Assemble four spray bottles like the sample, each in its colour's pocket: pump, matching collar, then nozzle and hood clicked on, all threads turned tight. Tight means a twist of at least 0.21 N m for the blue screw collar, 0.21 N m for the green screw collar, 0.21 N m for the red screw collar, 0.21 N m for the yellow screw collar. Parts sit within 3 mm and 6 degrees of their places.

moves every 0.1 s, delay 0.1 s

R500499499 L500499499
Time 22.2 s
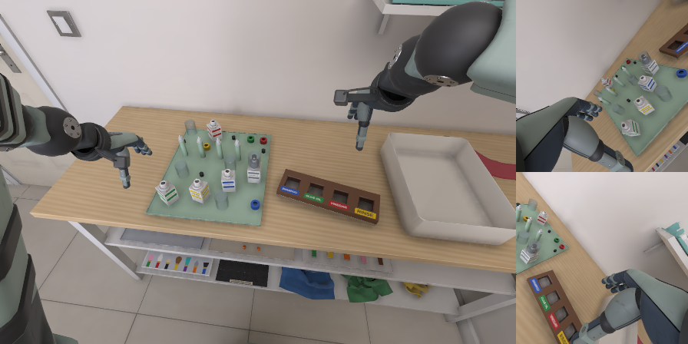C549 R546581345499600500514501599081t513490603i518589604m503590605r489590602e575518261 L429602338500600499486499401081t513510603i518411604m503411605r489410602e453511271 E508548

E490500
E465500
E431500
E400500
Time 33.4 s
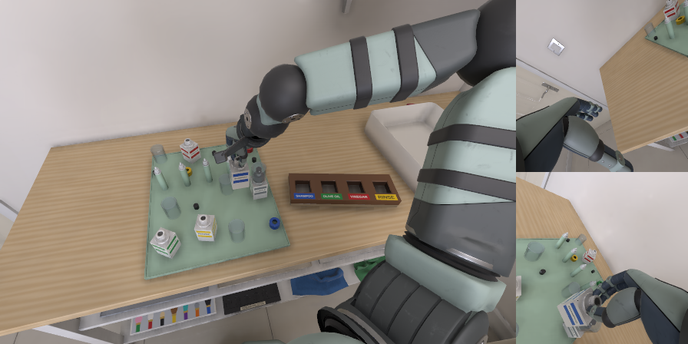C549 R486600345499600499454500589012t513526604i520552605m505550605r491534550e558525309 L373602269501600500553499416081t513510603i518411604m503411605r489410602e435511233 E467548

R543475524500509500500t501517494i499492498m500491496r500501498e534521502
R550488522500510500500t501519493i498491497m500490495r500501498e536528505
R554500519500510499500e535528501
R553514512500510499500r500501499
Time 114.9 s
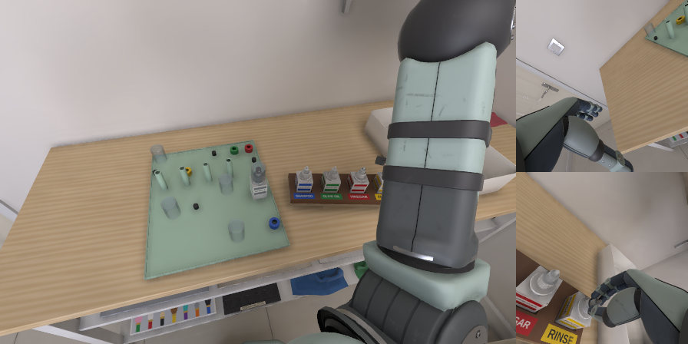C549 R587626357504600506531493595009t511527604i520548606m505549605r492536547e544524311 L373602269501600500553499416081t513510603i518411604m503411605r489410602e435511233 E467548

R497481500500498500500t501491500i500511500m500510500r500499504
R484478504500493500500t501489500i500512500m500512500r500498505
R468480511500488500500t501488500i500512500m500512500r500498506
R453485517499484500500i500509500m500509500r500499504
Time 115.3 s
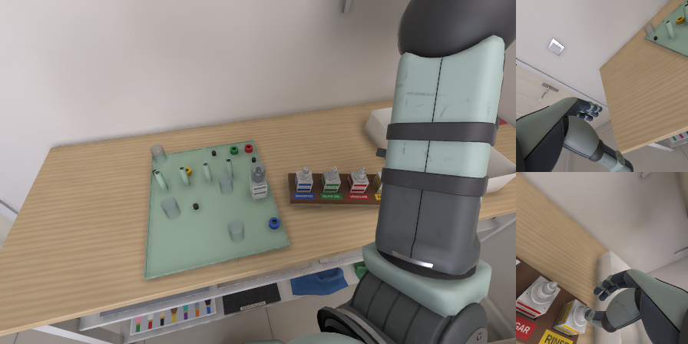C549 R583619359504600506524493597029t512518604i520559606m505560605r492535551e541521308 L373602269501600500554499416081t513510603i518411604m503411605r489410602e435511233 E467548

R445490521499481500500r500499503
R442494522499480500500r500500502e475502500
R442496522499480501500e477505502
R443498521499480501500
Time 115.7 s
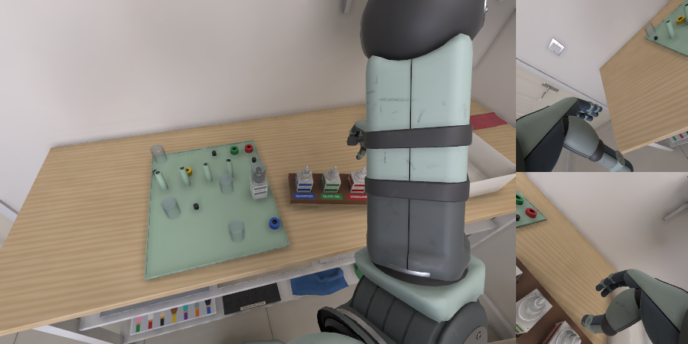C549 R559616368502600505497495600042t512512604i520566606m505567605r492534555e531520306 L373602269501600500554499416081t513510603i518411604m503411605r489410602e435511233 E467548

R443498521499479500500
R442498522499479500500
R442499522499480501500
R442500522499480500500
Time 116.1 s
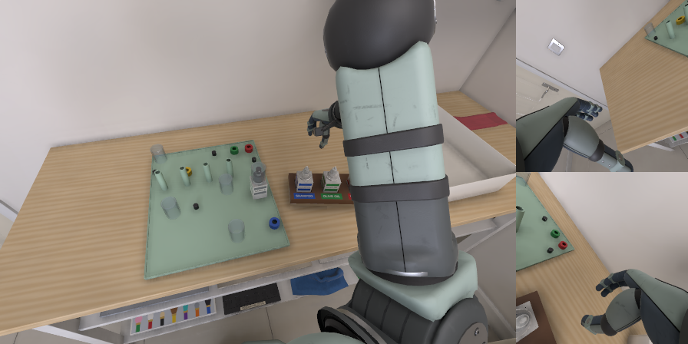C549 R534615378500600503467497594042t512512604i520566606m505567605r492534555e523522307 L373602269501600500554499416081t513510603i518411604m503411605r489410602e435511233 E467548

R442500522499480500500
R442501521499480500500
R443504521499480500500
R443508521500480500500
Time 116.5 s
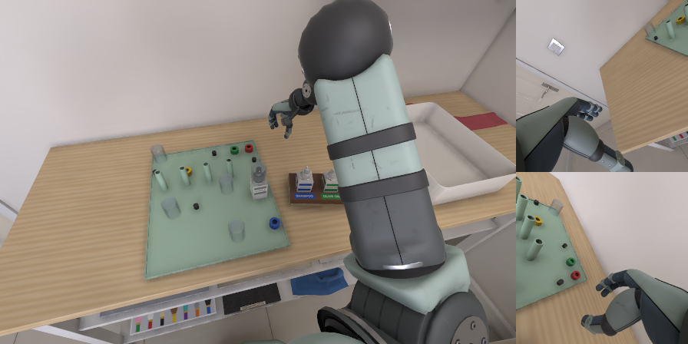C549 R509616388499600501440499580042t512512604i520566606m505567605r492534555e518529312 L373602269501600500554499416081t513510603i518411604m503411605r489410602e435511233 E467548

R444513521500481500500
R447520520499481500500
R451528518499482500500
R463535515500485500500
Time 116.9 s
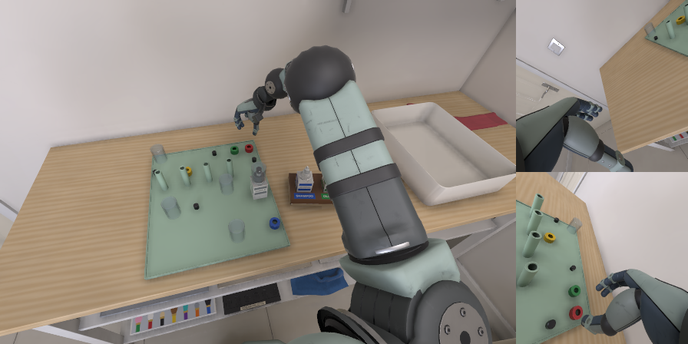C549 R485624397499600499420500560042t512512604i520566606m505567605r492534555e517543322 L373602269501600500553499416081t513510603i518411604m503411605r489410602e436511233 E467548

R474537510501488500500
R487531505501492500500
R495522501501496501500
R499511499
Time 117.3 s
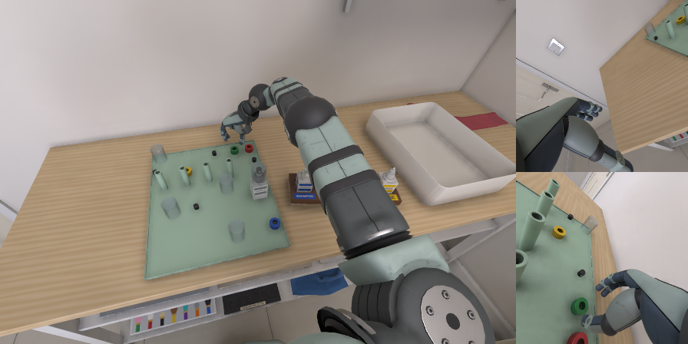C549 R476639400500600498411501546042t512512604i520566606m505567605r492534555e519566330 L373602268501600500553499416081t513510603i518411604m503411605r489410602e436511232 E467548

R500503498
R500499498500500500500
hold
R500499498
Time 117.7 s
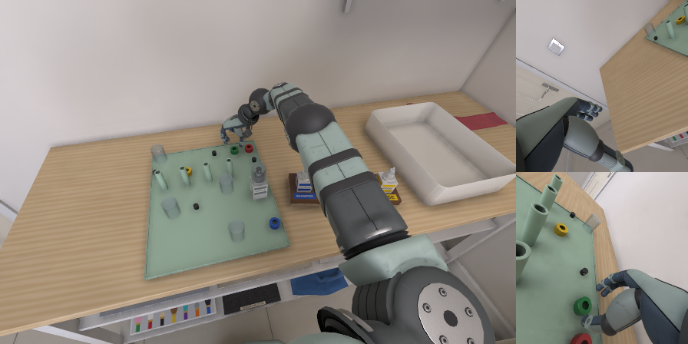C549 R476641401499600499411500546042t512512604i520566606m505567605r492534555e520570331 L373602268501600500554499416081t513510603i518411604m503411605r489410602e436511232 E467548

R500500498
R500506497
R500513496
R500517496
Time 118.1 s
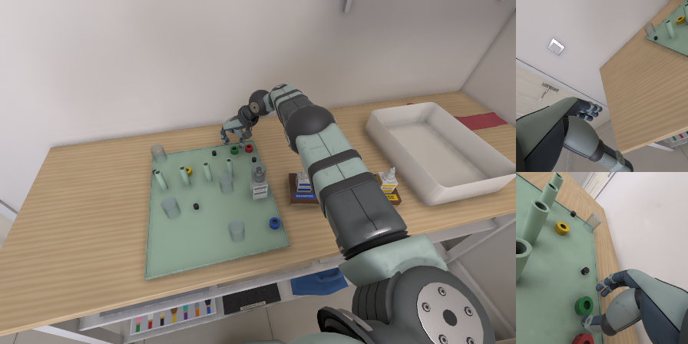C549 R476643401499600498411500546042t512512604i520566606m505567605r492534555e520571331 L373602269501600500553499416081t513510603i518411604m503411605r489410602e436511232 E467548

R500515497
R501509498
hold
R500499498
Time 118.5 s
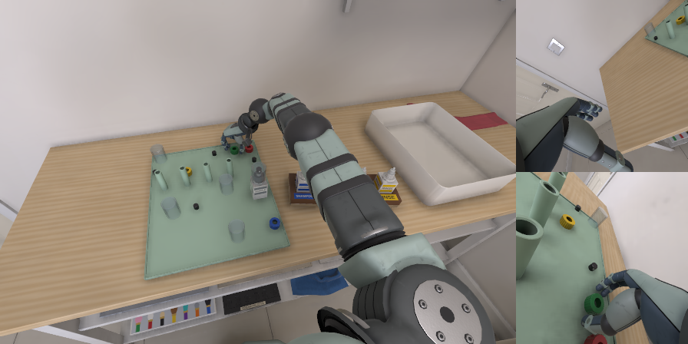C549 R476648400499600498411500546042t512512604i520566606m505567605r492534555e519575331 L373602268501600500553499416081t513510603i518411604m503411605r489410602e436511232 E467548

hold
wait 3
R501499497
hold
hold
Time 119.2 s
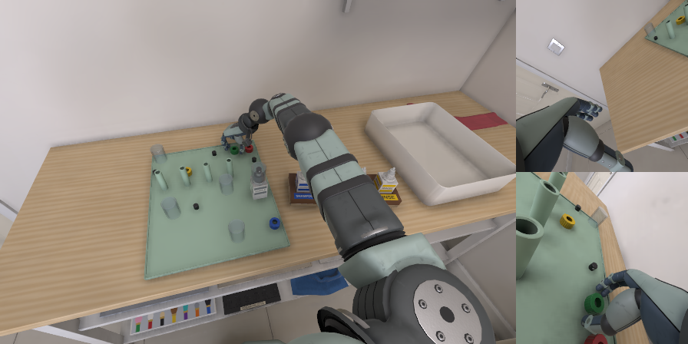C549 R476648400499600498411500546042t512512604i520566606m505567605r492534555e519575331 L373602268501600500553499416081t513510603i518411604m503411605r489410602e436511232 E467548

hold
Rt500504500i500496500m501497500
Rt500506500i500495500m501495500
Ri500494500m500495500
Rt500504500i500494500m500495500
Rt500504500i500494500m500495500
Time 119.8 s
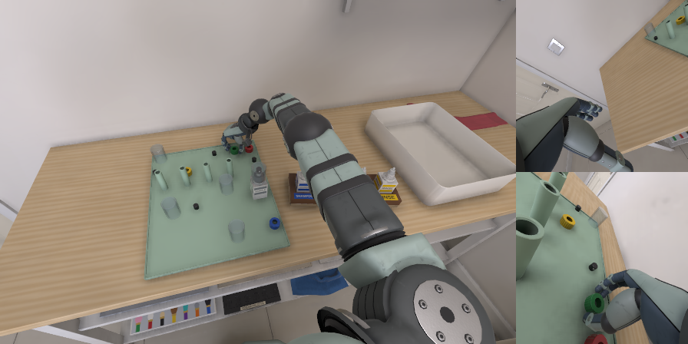C549 R476648400499600498411500546034t513516604i520562606m506563605r492534555e519575331 L373602268501600500553499416081t513510603i518411604m503411605r489410602e436511232 E467548

Ri500494500m500495500
R501498498t500504500i500494500m500495500
Rt500499500i500498500m500495500
Rm500495500
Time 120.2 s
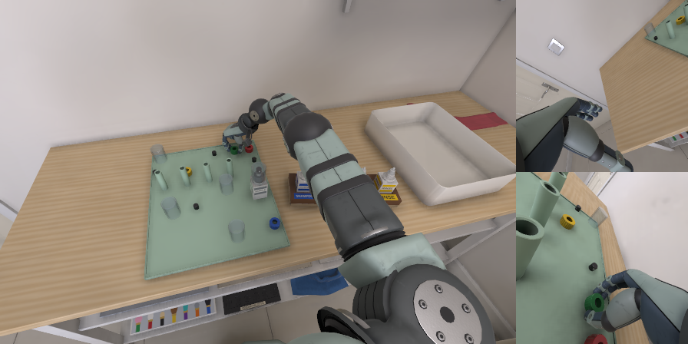C549 R476648400499600498411500546025t513519604i520556606m505557605r492534555e519575331 L373602268501600500553499416081t513510603i518411604m503411605r489410602e436511232 E467548

R501498497t500505499i499496499m500499499
R501490497500499500500t501513497i499493498m500497498r500500498
R501480497500498500500t501515497i499492498
R504469496500496500500m500496498r500500497
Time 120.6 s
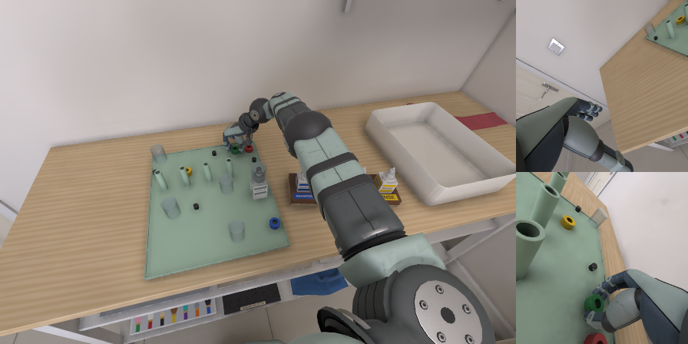C549 R476647400499600498411500546023t512519604i520554606m505555605r492534555e519573331 L373602268501600500554499416081t513510603i518411604m503411605r489410602e436511232 E467548

R509461493500493500500m499495498
R518455488500489500500r500500498
R527454482500486500500t502513497i498492497r500500498
R536460477500483500500t502514496i498491497m500494498r500500498
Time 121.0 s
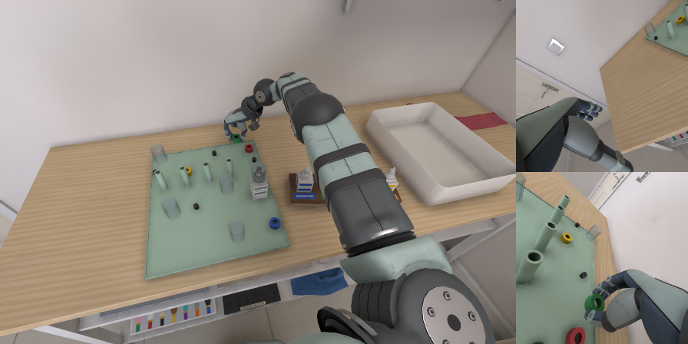C549 R480631398499600498407500536022t512520604i521554606m505555605r492534552e523563331 L373602268501600500553499416081t513510603i518411604m503411605r489410602e436511232 E467548

R543469473499481499500t502516496i498490497r500500498
R549479470499479499500t502517496m500493498r500500498e531479496
R551487469499478500500r500500498e537480494
R551493468499478500500r500501498e539484493
